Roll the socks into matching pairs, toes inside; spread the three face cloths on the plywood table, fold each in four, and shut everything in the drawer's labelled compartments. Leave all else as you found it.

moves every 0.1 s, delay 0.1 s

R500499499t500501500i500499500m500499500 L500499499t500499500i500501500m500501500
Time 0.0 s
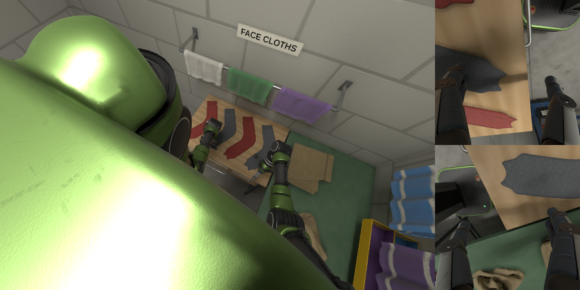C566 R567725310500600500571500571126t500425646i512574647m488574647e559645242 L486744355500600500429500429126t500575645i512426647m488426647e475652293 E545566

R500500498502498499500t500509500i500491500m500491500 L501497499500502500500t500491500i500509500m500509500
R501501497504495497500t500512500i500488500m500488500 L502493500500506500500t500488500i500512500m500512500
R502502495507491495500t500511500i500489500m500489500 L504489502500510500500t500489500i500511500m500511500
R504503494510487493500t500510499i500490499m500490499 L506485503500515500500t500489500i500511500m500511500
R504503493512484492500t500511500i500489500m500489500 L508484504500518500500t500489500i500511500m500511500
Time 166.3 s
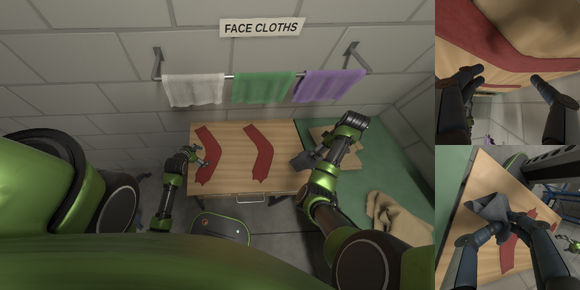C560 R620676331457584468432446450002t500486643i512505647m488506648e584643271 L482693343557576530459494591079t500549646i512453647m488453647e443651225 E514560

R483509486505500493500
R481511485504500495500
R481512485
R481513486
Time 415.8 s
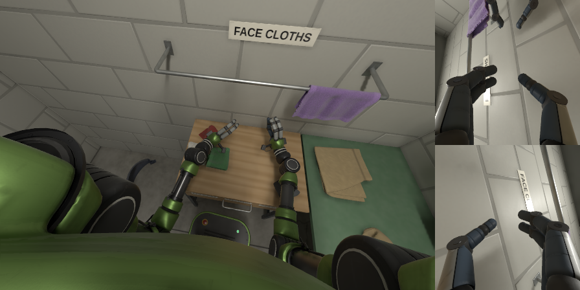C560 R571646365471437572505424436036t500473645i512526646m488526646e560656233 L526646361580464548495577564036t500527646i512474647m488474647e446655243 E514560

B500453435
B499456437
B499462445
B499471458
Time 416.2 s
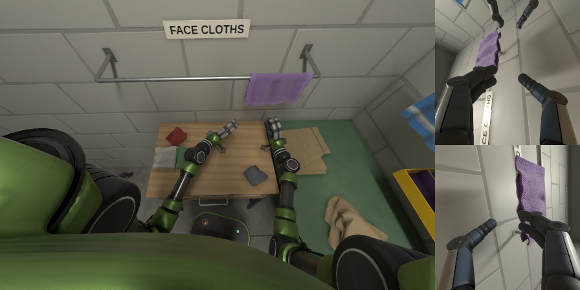C560 R570646365472437572505424436036t500473645i512526646m488526646e557656234 L524646362580465548495577564036t500527646i512474647m488474647e443655243 E514560

B500482474
hold
hold
hold
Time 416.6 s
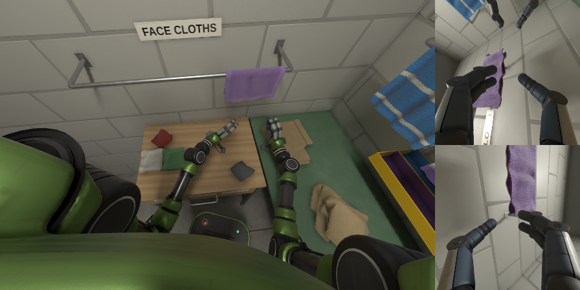C559 R563646369470437572507424436036t500473645i512526646m488526646e555656237 L518646365579465550493576564036t500527646i512474647m488474647e441655246 E514560

hold
hold
hold
hold
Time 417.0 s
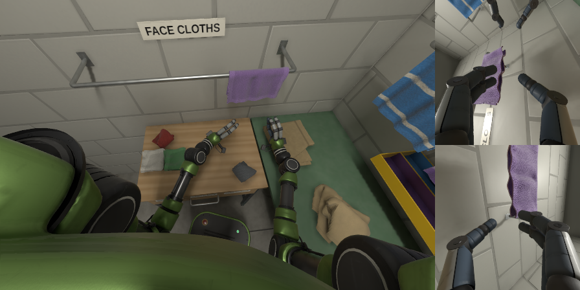C560 R567646367470437572507424436036t500473645i512526646m488526646e560656234 L522646363579465550494577564036t500527646i512474647m488474647e446655243 E514560

hold
hold
R498495505501500500500 L497495505501500500500
R497490511503500500500 L496490511503500500500
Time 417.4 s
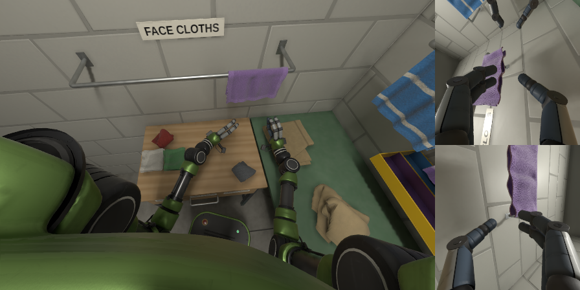C560 R566646363469437572507424436036t500473645i512526646m488526646e559656230 L520646359579465550493577564036t500527646i512474647m488474647e445655239 E514560

R496483517505500501500 L494484518505500501500
R495479521506500501500 L493480523506500501500
R495476522506500501500 L493478523506500501500
R496476519506500500500 L494477520507500500500
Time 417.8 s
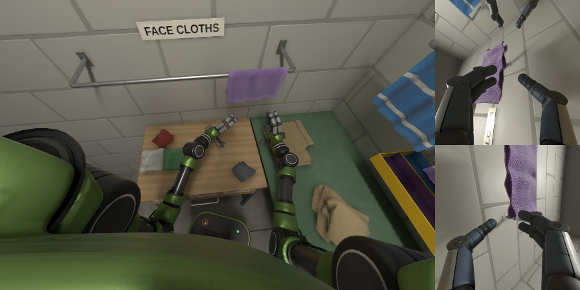C560 R565641368470434569507427432036t500473645i512526646m488526646e560656235 L519642364579463549493574567036t500527646i512474647m488474647e447655243 E514560

R497475515506500501500 L495476515506500500500
R497475511506500500500 L497477512506500501500
R498475509505500501500 L498477509505500501500
R499476507505500500500 L499478507505500501500
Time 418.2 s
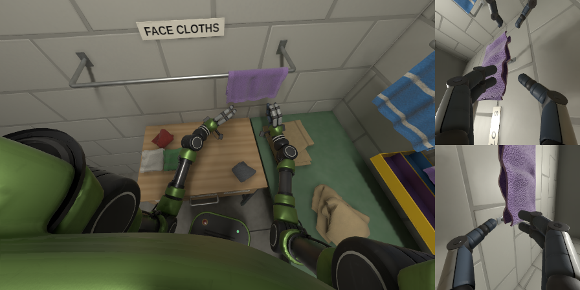C560 R565633378471428563508432427036t500473645i512526646m488526646e562655246 L518634374580460545493568573036t500527646i512474647m488474647e450656254 E514560

R500478504504500501500 L499479505505500500500
R500480502504500500500 L499480502504500500500
R500482499 L499482500503500500500
R500483498502500500500 L500483498
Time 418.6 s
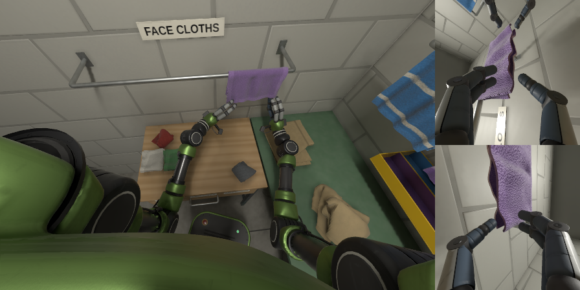C560 R565626380471426560508435424036t500473645i512526646m488526646e563655249 L518628376580458543492564576036t500527646i512474647m488474647e451656257 E514560

R500483497502500501500 L500484497502500500500
R500484497 L500484496
R500485496502500500500 L500485496502500500500
R500487496 L500487496
